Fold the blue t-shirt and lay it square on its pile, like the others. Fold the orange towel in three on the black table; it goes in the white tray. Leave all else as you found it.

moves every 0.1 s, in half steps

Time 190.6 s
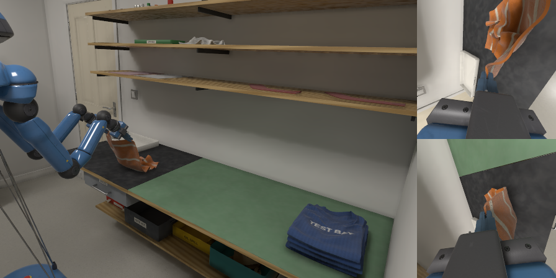C518 R385630637544570557457572445003e334642549 L336630675544570557457572445003e264641604

R503448492513502490500 L493448499513500490500
R501446493515502489500 L493446499512500488500
R501444491514500487500 L491446499514500487500
R499442492514500487500 L490444498515500489500
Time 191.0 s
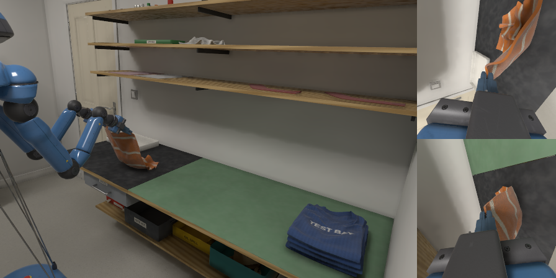C518 R386618636550560563464580453003e334642549 L334618675549560563463580453003e264642603

R499444492513500490500 L492444497513500490500
R499444492511500491500 L494444496513500490500
R499444492511500491500 L494444496513500490500
R496446491511500491500 L493444494511500491500
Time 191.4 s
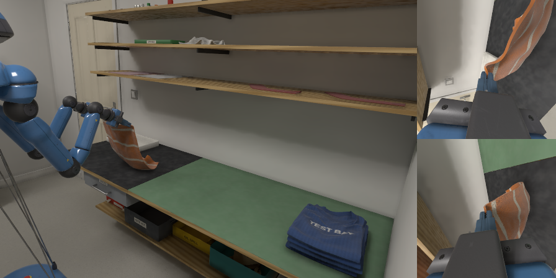C518 R385606634553550568470587460003e334641551 L333606674553549569470587461003e265641604

R496446491511500491500 L491444493511500491500
R496444491511500491500 L491444493511500491500
R493444490513500490500 L492444492511500491500
R493444490513500490500 L492444492511500491500
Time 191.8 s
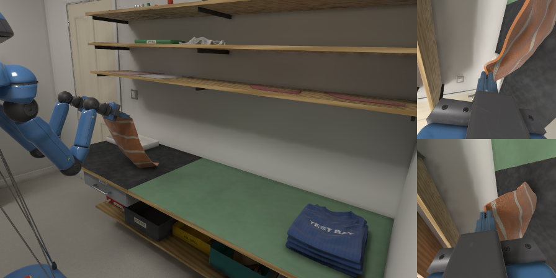C518 R384595632556541572475591468003e335640553 L331595673556541572475591468003e267640605

R494444492511500491500 L492446492511500491500
R493444490510500493500 L492446491509500492500
R493444490510500493500 L492444491510500493500
R493446490509500492500 L492444491510500493500
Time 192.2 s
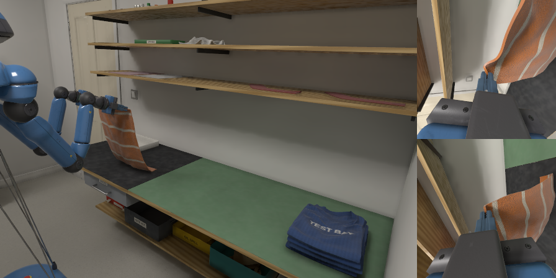C518 R383581630558531575481595476003e336637557 L329581671558531575481595476003e271637608

R493446490509500492500 L492446491509500492500
R491448489508500494500 L492446491508500492500
R491448489508500494500 L491448489508500494500
R493452490508500494500 L492452491508500494500
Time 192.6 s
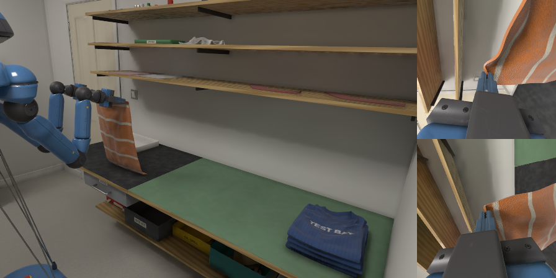C518 R381569627560523577486597482003e338633562 L327569669560523577486597482003e275633610

R494456492507500495500 L494458492508500494500
R494462492506500493500 L494462492507500495500
R495468493507500495500 L495468493505500496500
R496482495 L496482495
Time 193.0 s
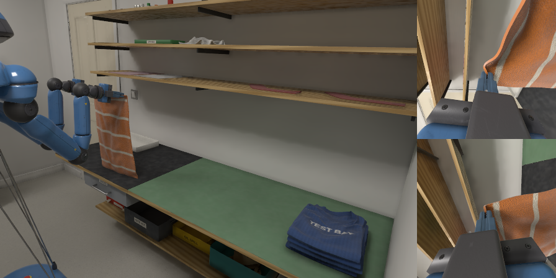C518 R380562626560518578489598486003e339630565 L326562667561518578489598486003e279630612

hold
R500498500 L500498500
hold
hold
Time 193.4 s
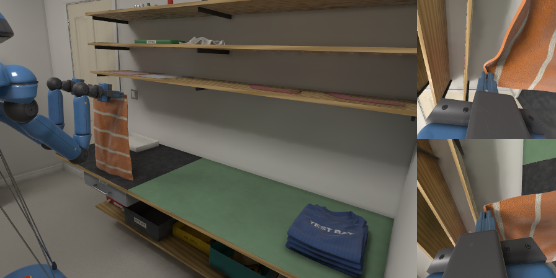C518 R380562626560518578489598486003e339630566 L326562667561518578489598486003e279630613

hold
hold
hold
hold
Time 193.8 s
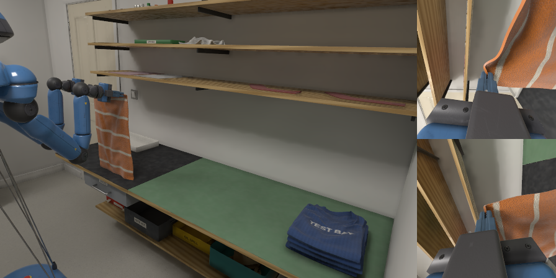C518 R380562626560518578489598486003e339630566 L326562667561518578489598486003e279630613

hold
hold
hold
hold
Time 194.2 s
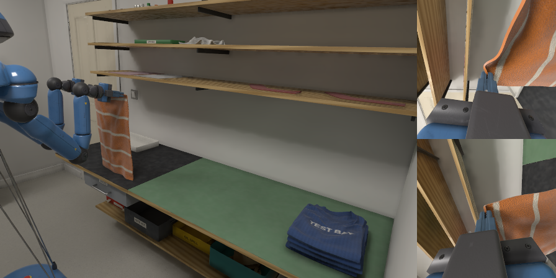C518 R380562626560518578489598486003e339630566 L326562667561518578489598486003e279630613

hold
hold
hold
hold
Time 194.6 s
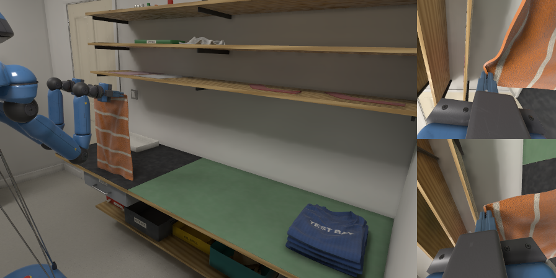C518 R380562626560518578489598486003e339630566 L326562667561518578489598486003e279630613

hold
hold
hold
hold
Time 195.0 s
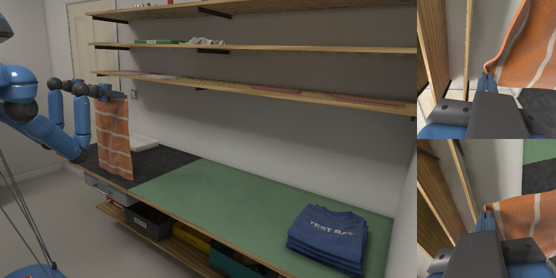C518 R380562626560518578489598486003e339630566 L326562667561518578489598486003e279630613

hold
hold
hold
hold
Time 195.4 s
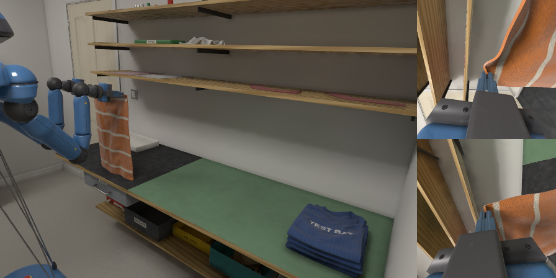C518 R380562626560518578489598486003e339630566 L326562667561518578489598486003e279630613

hold
hold
hold
hold
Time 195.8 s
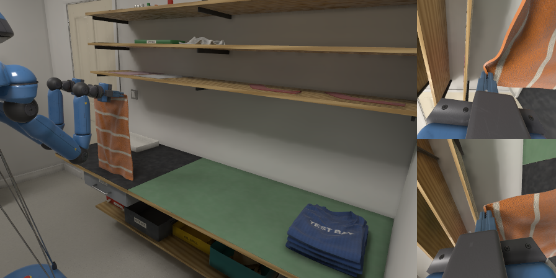C518 R380562626560518578489598486003e339630566 L326562667561518578489598486003e279630613

hold
hold
hold
hold
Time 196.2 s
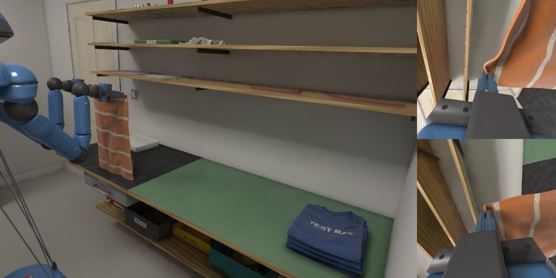C518 R380562626560518578489598486003e339630566 L326562667561518578489598486003e279630613

hold
hold
hold
hold
